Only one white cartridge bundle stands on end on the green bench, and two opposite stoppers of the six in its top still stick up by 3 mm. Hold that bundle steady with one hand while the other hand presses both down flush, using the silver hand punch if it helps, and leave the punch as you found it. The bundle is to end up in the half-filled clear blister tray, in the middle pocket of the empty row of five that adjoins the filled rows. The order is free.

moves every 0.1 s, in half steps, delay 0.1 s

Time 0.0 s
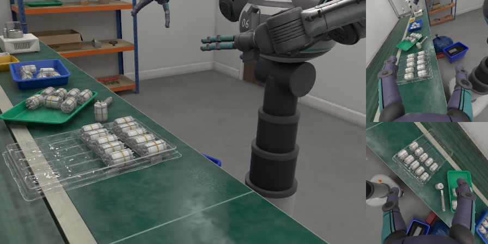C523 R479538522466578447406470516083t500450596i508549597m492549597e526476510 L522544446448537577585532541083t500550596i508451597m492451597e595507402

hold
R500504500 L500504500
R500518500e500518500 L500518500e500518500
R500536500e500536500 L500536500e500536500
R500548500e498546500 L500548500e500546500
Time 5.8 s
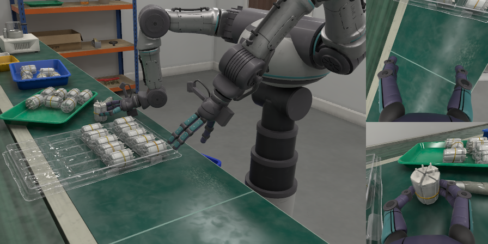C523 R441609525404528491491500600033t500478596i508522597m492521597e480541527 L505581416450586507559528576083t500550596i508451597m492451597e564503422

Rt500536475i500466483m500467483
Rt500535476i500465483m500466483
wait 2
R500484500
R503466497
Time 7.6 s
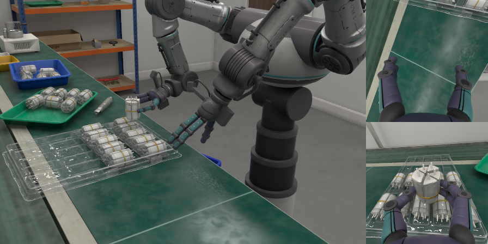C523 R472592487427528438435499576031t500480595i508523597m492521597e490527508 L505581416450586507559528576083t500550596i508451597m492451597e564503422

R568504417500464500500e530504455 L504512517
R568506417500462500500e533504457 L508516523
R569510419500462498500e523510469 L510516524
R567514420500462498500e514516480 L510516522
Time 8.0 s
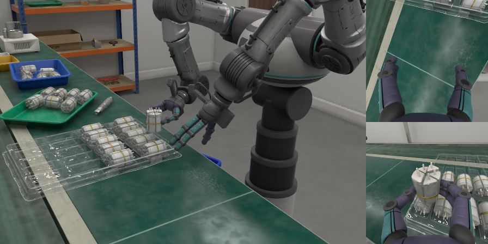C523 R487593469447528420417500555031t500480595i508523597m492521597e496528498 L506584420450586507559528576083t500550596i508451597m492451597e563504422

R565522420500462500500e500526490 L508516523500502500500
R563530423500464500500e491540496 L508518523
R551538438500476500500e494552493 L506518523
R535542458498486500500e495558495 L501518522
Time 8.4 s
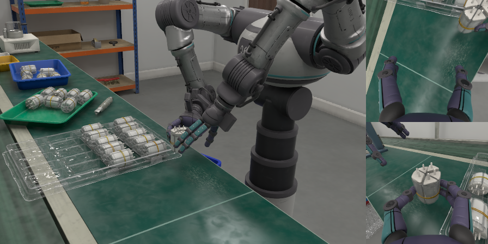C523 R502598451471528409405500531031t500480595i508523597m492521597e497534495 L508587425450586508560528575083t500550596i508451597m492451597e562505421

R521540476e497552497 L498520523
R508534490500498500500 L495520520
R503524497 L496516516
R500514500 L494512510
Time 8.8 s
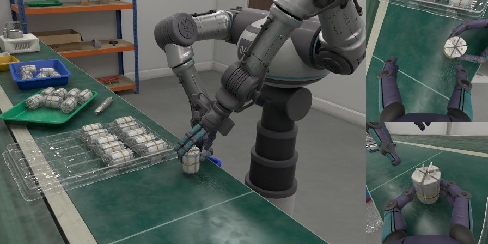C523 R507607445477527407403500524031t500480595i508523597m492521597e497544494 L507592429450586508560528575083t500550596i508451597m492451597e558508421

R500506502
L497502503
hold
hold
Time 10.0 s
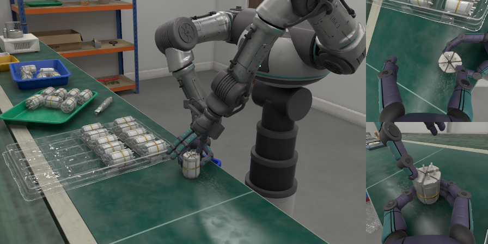C523 R507609445477528407403500524031t500480595i508523597m492521597e497546494 L503596435450586508560528575083t500551596i508451597m492451597e552511424

L500522500500498498500
L500526500
L500526500498500500500t500498501
L500526500t500497502
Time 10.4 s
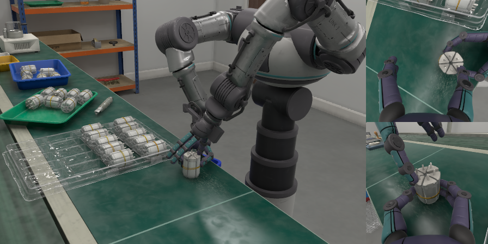C523 R507609445477528407403500524031t500480595i508522597m492522597e497546494 L504598435451587509559526576083t500553595i508451597m492451597e551513423

L498522500t500496502
L498506500t500495503
L498490499t500494503
L500478498
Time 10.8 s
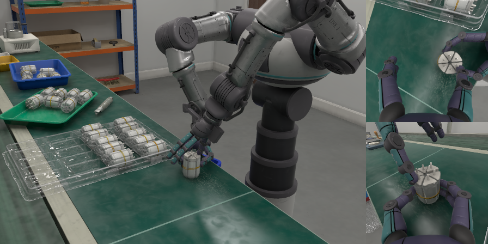C523 R507609445477528407403500524031t500480595i508522597m492521597e497546494 L504598435452587510560524576083t500551596i508451597m492451597e552513423

R500498500 L499474494
L471480482
L446490474t500501499
L457502484t500502499
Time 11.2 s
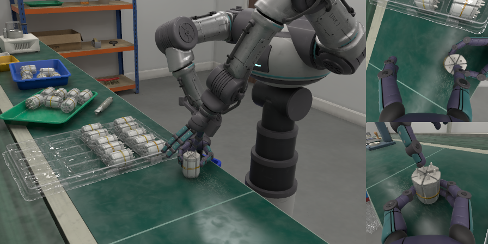C523 R507609445477528407403500524031t500480595i508522597m492521597e497546494 L499594432450586508559527576083t500547597i508451597m492451597e552510425

L483510496
L498512500t500502499
L500514500
L500518500
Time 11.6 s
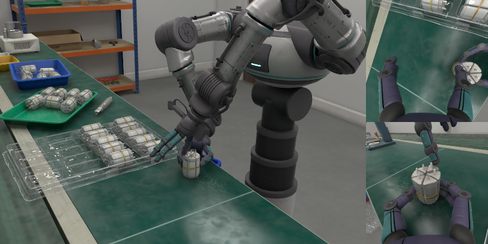C523 R507609445477528407403500524031t500480595i508522597m492521597e497546494 L495596431450586507559528576083t500550596i508451597m492451597e549513426

L500520500
L500526502
L502526501t500499501
L502526501t500498501
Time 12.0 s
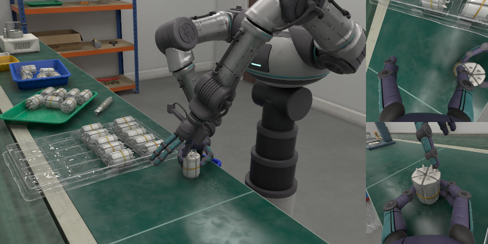C523 R507609445477528407403500524031t500480595i508522597m492521597e497546494 L495597431451586509559526576083t500551595i508451597m492451597e548515425

L500524502t500498501
R500500500 L500500500498500500500
Lt500497501
L498500499
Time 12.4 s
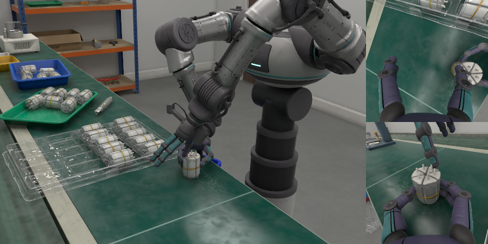C523 R507609445477527407403500524031t500480595i508522597m492521597e497546494 L495597430452587511560523577083t500549596i508451597m492451597e548515425

R500500500 Lt500501500
L500500500499500502500
L501490496497500503500
L504472491493502504500
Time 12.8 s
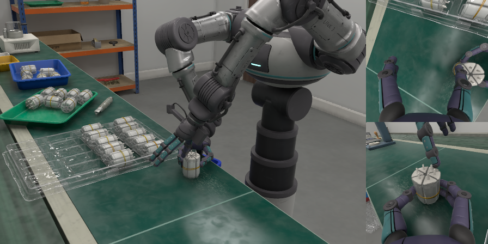C523 R507609445477528407403500524031t500480595i508522597m492521597e497546494 L495597430451587510559525577083t500550596i508451597m492451597e548515425

L506464482493502504500
L510470475
L509482479
hold
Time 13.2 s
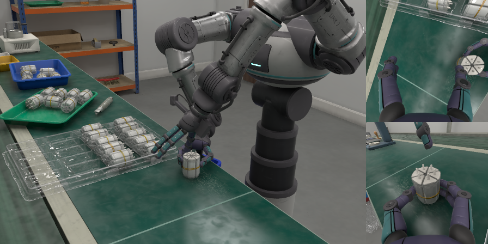C523 R507609445477528407403500524031t500480595i508522597m492521597e497546494 L497591426449586507559529575083t500550596i508451597m492451597e552510425

L501498498
L500498500
Rt500535478m500466482 L500498500
R498490500503498503500 L507494496
R492476502506492507500 L523488484
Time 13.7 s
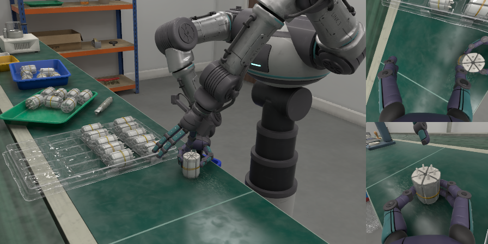C523 R507609445477528407403500524031t500480595i508522597m492521597e497546494 L497590425449586507559529575083t500550596i508451597m492451597e553510425

R484466504512482516500 L535480475
R477464506519472528500 L542476471
R467466508526466537500 L544476471
R457468511528462538500 L546476470
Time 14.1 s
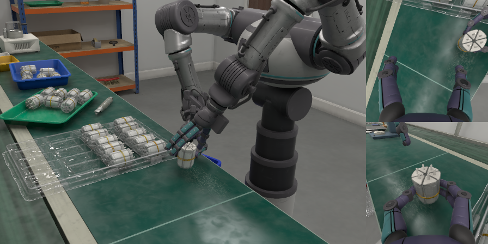C523 R503602446486535407402483508031t500480595i508522597m492521597e497535495 L505586420449586507559529575083t500550596i508451597m492451597e560506422

R449470511528462538500 L541478473
R441474512528462538500 L530482480
R437476513526462539500e510460514 L517490487
R434478514526462539500
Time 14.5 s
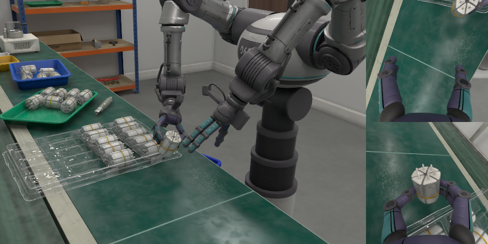C523 R492596449499552415413458475031t500480595i508522597m492521597e499521498 L512582415449586507559529575083t500550596i508451597m492451597e569503419

R430480515528464538500
R424484519528464538500
R424486519528462538500
R424490517528462538500
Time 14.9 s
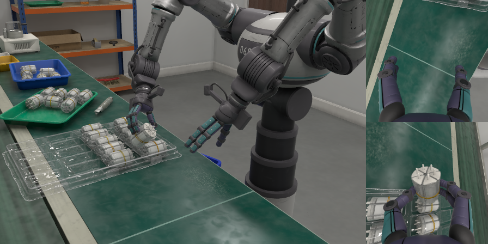C523 R476593452504569427439444444031t500480595i508522597m492521597e500517501 L513582415449586507559529575083t500550596i508451597m492451597e570503419

R426492516528462538500
R426494516528462538500 L500498500
R428496516528462538500
R430500515528464538500
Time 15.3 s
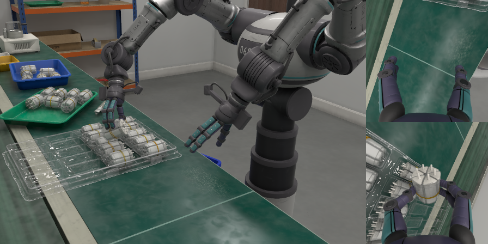C523 R460591456500583444474446420031t500480595i508522597m492521597e500521498 L513582415449586507559529575083t500550596i508451597m492451597e570503419

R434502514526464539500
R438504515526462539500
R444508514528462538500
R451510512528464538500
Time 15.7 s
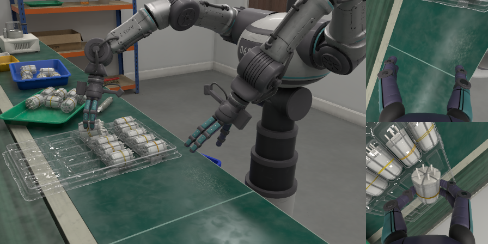C523 R446592459489591461512462408031t500480595i508522597m492521597e498529496 L513582415449586507559529575083t500550596i508451597m492451597e570503419

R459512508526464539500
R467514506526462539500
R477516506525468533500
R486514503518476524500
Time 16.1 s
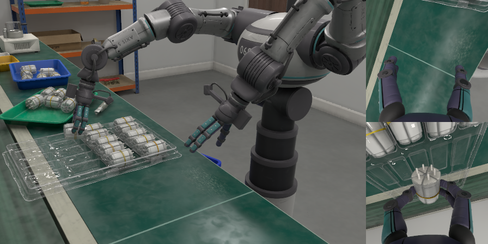C523 R437595461472592474545488411012t500490592i508513595m492512594e497536495 L513582415449586507559529575083t500550596i508451597m492451597e570503419

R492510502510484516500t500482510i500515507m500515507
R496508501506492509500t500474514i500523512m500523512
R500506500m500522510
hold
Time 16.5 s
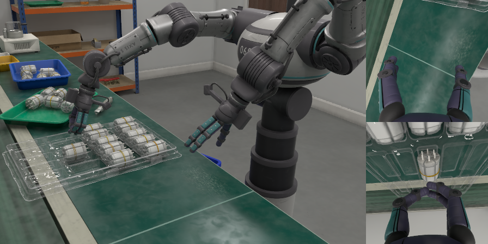C523 R435597462465591478554500416008t500491593i508510595m492510595e498539493 L513582415449586507559529575083t500550596i508451597m492451597e570503419

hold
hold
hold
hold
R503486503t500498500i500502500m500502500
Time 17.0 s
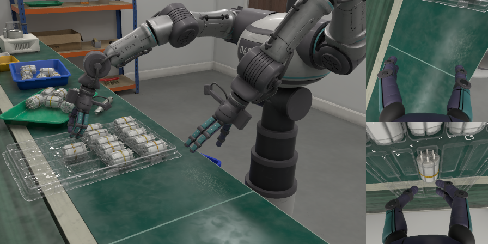C523 R435598462465591478554500416026t500481596i508518597m492518597e498539493 L513582415449586507559529575083t500550596i508451597m492451597e570503419

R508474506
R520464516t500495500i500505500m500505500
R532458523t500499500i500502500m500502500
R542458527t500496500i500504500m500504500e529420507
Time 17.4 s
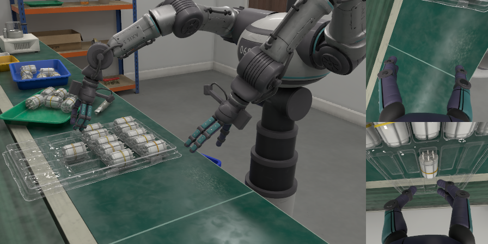C523 R438592464465591477554500416032t500478596i508521597m492521597e500533492 L513582415449586507559529575083t500550596i508451597m492451597e570503419

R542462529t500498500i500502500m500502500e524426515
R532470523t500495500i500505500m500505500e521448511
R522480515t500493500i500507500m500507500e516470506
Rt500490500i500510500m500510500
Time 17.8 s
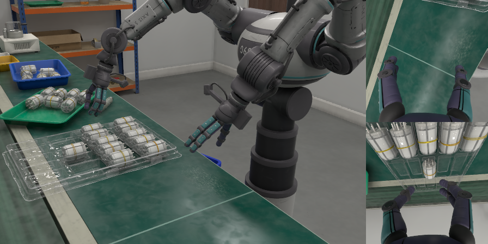C523 R446585469464591477554500416039t500474596i508525597m492525597e506518494 L513582415449586507559529575083t500550596i508451597m492451597e570503419

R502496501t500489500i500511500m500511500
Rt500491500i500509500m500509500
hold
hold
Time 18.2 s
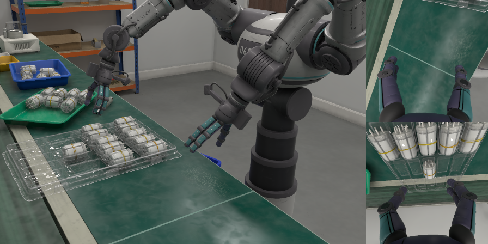C523 R446584470465591478554500416063t500462596i508536597m492536597e507516494 L513582415449586507559529575083t500550596i508451597m492451597e570503419

hold
hold
hold
hold
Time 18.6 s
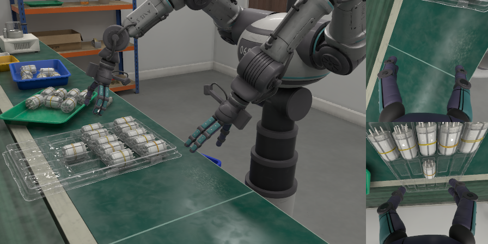C523 R446584470465591478554500416065t500461596i508538597m492538597e507516494 L513582415449586507559529575083t500550596i508451597m492451597e570503419

hold
hold
hold
hold
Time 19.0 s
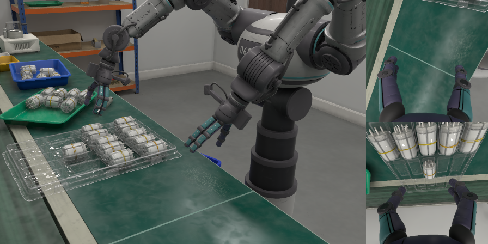C523 R446584470465591478554500416065t500461596i508538597m492538597e507516494 L513582415449586507559529575083t500550596i508451597m492451597e570503419

done
